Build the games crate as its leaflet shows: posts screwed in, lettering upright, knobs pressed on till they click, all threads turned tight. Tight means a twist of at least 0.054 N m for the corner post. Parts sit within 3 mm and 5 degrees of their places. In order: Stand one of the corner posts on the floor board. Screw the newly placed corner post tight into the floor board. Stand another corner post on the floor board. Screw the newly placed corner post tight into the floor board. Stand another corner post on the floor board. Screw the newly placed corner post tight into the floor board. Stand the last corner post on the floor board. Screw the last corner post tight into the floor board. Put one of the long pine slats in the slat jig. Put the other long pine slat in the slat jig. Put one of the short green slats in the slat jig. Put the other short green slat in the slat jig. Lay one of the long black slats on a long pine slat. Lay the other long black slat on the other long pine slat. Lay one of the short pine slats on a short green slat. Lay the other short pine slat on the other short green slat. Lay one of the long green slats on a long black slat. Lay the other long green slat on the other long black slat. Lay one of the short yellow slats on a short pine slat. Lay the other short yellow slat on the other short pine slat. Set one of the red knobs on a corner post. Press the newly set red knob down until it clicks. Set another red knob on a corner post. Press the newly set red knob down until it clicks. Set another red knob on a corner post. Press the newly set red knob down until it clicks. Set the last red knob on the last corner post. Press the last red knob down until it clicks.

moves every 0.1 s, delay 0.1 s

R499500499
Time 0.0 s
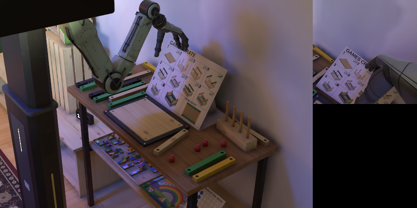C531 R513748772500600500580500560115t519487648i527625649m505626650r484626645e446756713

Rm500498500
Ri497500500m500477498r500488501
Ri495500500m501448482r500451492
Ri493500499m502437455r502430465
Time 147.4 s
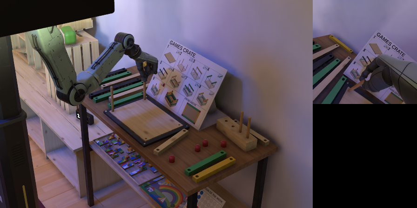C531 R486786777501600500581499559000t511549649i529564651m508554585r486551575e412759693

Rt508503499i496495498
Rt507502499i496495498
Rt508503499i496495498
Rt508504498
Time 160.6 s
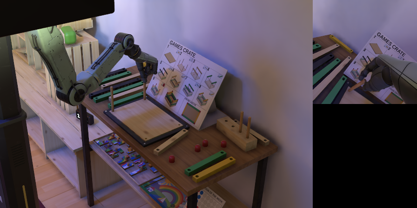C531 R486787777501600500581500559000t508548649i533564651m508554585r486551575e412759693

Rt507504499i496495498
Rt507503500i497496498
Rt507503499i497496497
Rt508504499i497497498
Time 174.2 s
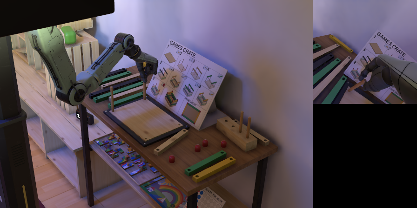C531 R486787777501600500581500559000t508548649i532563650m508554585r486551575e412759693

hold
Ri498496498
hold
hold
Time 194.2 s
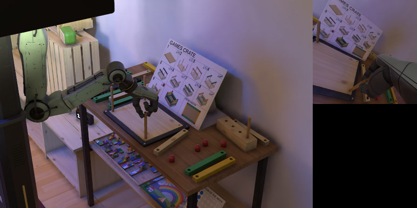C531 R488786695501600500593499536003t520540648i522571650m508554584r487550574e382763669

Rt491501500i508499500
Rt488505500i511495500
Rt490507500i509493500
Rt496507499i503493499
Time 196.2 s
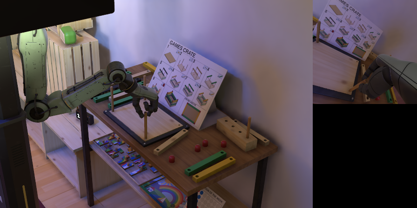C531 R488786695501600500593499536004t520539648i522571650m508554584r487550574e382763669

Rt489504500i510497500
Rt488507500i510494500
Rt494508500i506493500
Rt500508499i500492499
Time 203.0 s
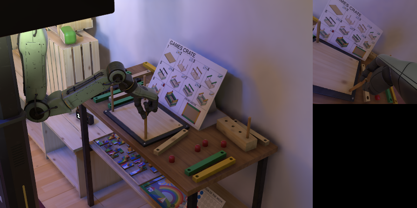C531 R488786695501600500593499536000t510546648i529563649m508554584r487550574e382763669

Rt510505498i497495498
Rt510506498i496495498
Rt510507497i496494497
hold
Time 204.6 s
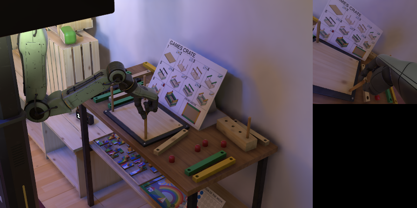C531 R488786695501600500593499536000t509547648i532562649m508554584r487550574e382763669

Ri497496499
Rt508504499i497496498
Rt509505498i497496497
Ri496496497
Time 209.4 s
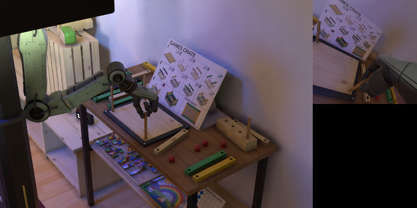C531 R488786695501600500593499536000t518542648i523568650m508554584r487550574e382763669

Rt502497500i499503500
Rt501496500i499504500
Rt497497500i502503500
Rt492500500i507500500
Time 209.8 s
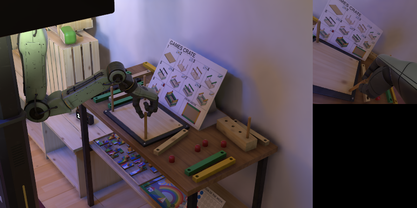C531 R488786695501600500593499536005t520539648i521571650m508554584r487550574e382763669

Rt488504500i511496500
Rt489507500i510493500
Rt495507499i505493499
Rt502508499i499493498
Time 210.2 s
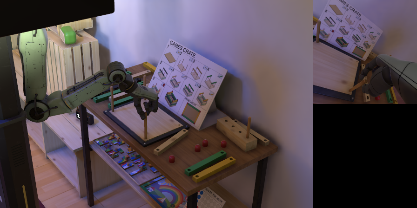C531 R488786695501600500593499536000t507543648i534567650m508554584r487550574e382763669

Rt507509499i495492498
Rt508508499i495492498
Rt508504500i497496499
Rt508504499
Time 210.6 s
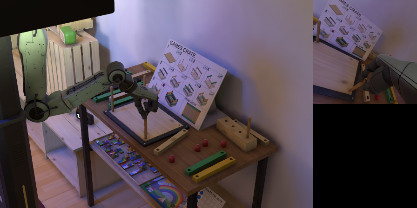C531 R488786695501600500593499536000t509547648i530562650m508554584r487550574e382763669

Rt509504499i497496498
Rt509505498
Rt510505498i496496497
Rt511506498i496495497
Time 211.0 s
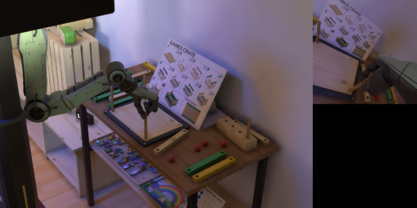C531 R488786695501600500593499536000t512545648i528565650m508554584r487550574e382763669

Ri496494497
Rt509508497
hold
Rt503498500i499502500
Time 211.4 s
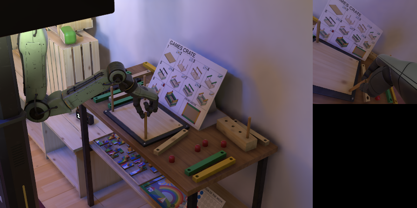C531 R488786695501600500593499536000t518542648i522568650m508554584r487550574e382763669

Rt502496500i499505500
Rt500496500i501504500
Rt494499500i505501500
Rt489503500i509497500
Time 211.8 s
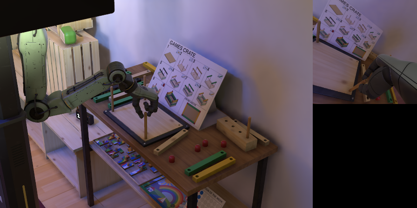C531 R488786695501600500593499536006t520538648i523572650m508554584r487550574e382763669

Rt488506500i511494500
Rt492507500i507494500
Rt499507499i501493499
Rt505508499i496492498
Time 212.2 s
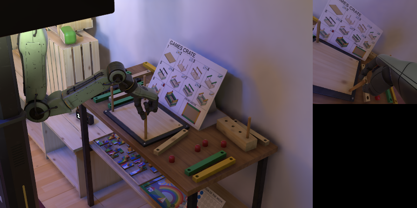C531 R488786695501600500593499536000t507544648i534566650m508554584r487550574e382763669

Rt508508499i495491498
Rt508505500i496496499
Rt508504499
Rt508504499
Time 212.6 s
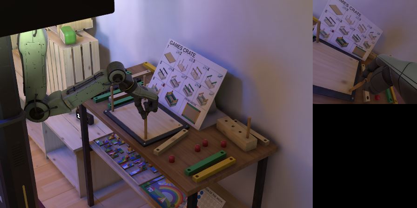C531 R488786695501600500593499536000t509547648i530563650m508554584r487550574e382763669

Rt509505498i497496497
Rt510505498i497496497
Rt510506498i496495497
Rt510507498i496494498
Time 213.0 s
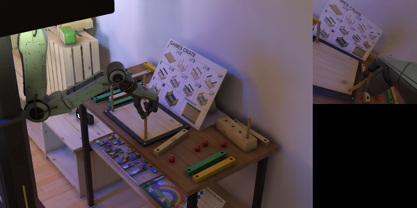C531 R488786695501600500593499536000t513544648i527566650m508554584r487550574e382763669

hold
Rt508509497
Rt504499499i499501499
Rt502496499i499504499
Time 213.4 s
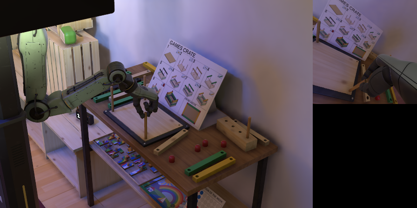C531 R488786695501600500593499536000t519542648i522568650m508554584r487550574e382763669

Rt500496500
Rt496498500i503502500
Rt491501500i508499500
Rt488505500i511495500
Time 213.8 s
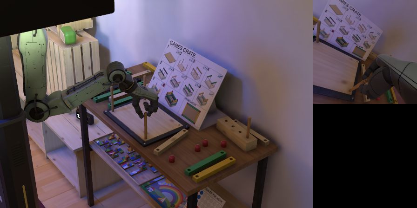C531 R488786695501600500593499536005t518538648i524572649m508554584r487550574e382763669

Rt490507500i509494500
Rt496507500i503494500
Rt504508500i498493499
Rt508509499i495491498
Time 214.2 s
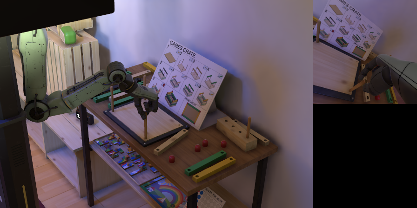C531 R488786695501600500593499536000t507546648i533565650m508554584r487550574e382763669

Rt509505499i496494498
hold
Rt508504499i497496498
Rt508505499i497496498
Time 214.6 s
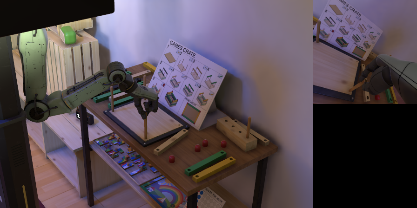C531 R488786695501600500593499536000t510546648i530563649m508554584r487550574e382763669

Rt509505498i496496498
Rt510506498
Rt510507497i496494497
Rt510508497i497493497
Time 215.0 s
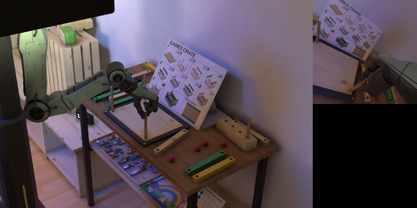C531 R488786695501600500593499536000t514543648i526566650m508554584r487550574e382763669

hold
Rt504500500i498500500
Rt502498500i499503500
Rt501496500i499504500
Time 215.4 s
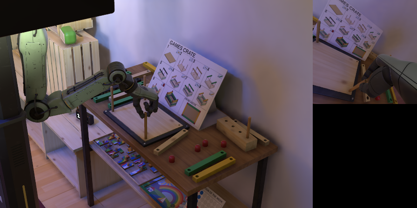C531 R488786695501600500593499536001t519541648i522569650m508554584r487550574e382763669

R500502500t499497499i502503499
Rt493499500i506501500
Rt489504500i510497500
Rt488507500i510494500
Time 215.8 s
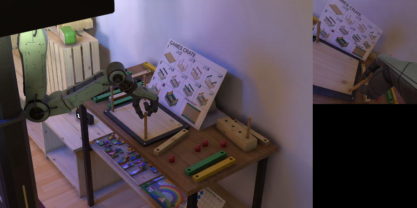C531 R488786695501600500593499536005t515538648i526572650m508554584r487550574e382763669

Rt494507500i506493500
Rt501507500i500493499
Rt507508499i496491498
Rt508508499i495491498
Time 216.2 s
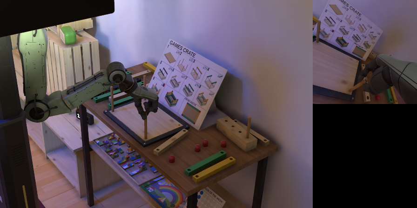C531 R488786695501600500593499536000t508546648i533563649m508554584r487550574e382763669

Rt508505499i497496498
Ri497496498
Rt508505499
Rt509505499i497496498
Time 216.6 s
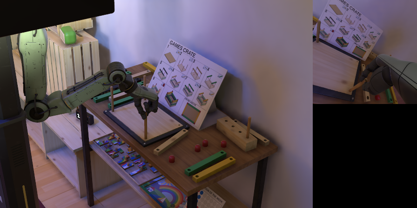C531 R488786695501600500593499536000t510546648i530563650m508554584r487550574e382763669

Rt510505498i496496497
Rt510506497i495495497
Rt510507497
Rt509508497i498493497
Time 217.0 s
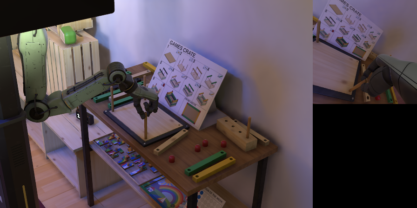C531 R488786695501600500593499536000t515543648i524567650m508554584r487550574e382763669

hold
Rt503499500i499502500
Rt502496500i499504500
Rt500496500i500504500
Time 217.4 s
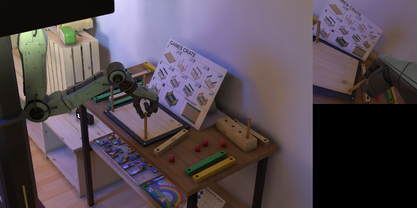C531 R488786695501600500593499536001t520541648i522569650m508554584r487550574e382763669

Rt495498500i504502500
Rt490502500i509498500
Rt488506500i511494500
Rt492507500i508493500
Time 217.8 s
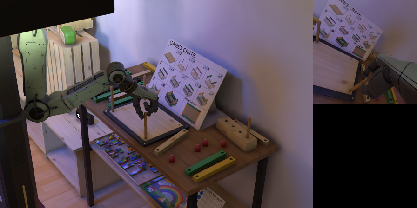C531 R488786695501600500593499536004t513539648i529571650m508554584r487550574e382763669

Rt498507499i502493499
Rt504508499i497492498
Rt508508499i495492498
Rt508505500i496495499
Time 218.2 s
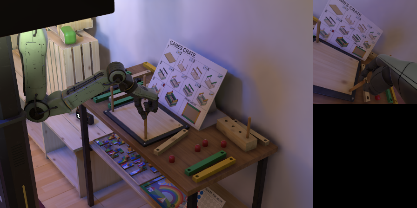C531 R488786695501600500593499536000t509547648i532562649m508554584r487550574e382763669

Ri497496499
Rt508505499i497496498
Rt509505499i497496498
Rt510505498i497496497
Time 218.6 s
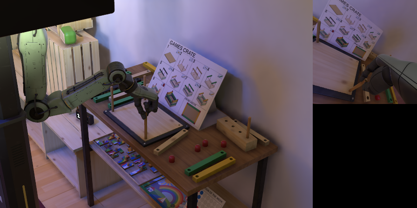C531 R488786695501600500593499536000t510546648i529563650m508554584r487550574e382763669

Rt510506497i496495497
Rt510507497i496494497
Rt509508497
Rt508509497
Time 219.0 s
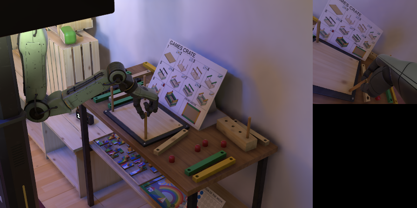C531 R488786695501600500593499536000t516542648i523567650m508554584r487550574e382763669

Rt504500500i499501500
Rt503497500i499504500
Rt502496500i499504500
Rt497497500i502503500
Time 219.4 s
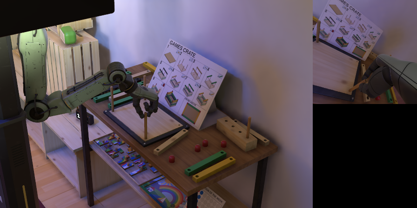C531 R488786695501600500593499536003t520540648i522570650m508554584r487550574e382763669

Rt492500500i507500500
Rt488505500i511496500
Rt489507500i510493500
Rt495507499i505493499
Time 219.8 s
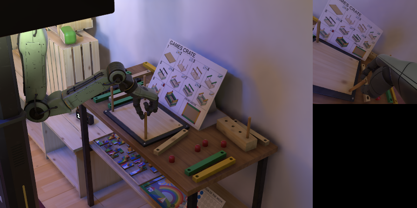C531 R488786695501600500593499536002t510541648i531569650m508554584r487550574e382763669

Rt502508499i499493498
Rt507508499i495492498
Rt508508499i495492498
Rt508505500i497496499
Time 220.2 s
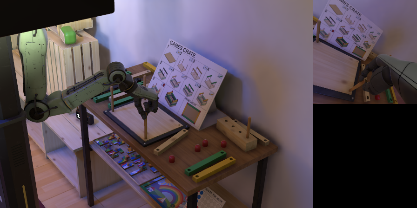C531 R488786695501600500593499536000t509547648i531562649m508554584r487550574e382763669

Ri497496498
Rt509504499
Rt510505498i497496498
Rt510505498i496496498
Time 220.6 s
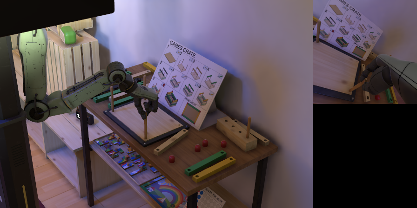C531 R488786695501600500593499536000t511546648i529564650m508554584r487550574e382763669

Rt510506497i495495497
Rt510508497
Ri498493497
hold
